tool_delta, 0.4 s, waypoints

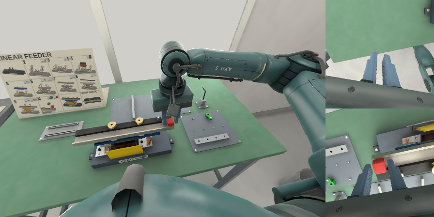R 25 326 270, 0 100 0, -98 0 -21, 30. L -462 253 135, 0 100 0, 97 0 -25, 11. Base. Head -11 45. Camera 488, 0 71 71, 100 0 0

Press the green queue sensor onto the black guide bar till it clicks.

R494486477500500500500 L500500500 B500500500
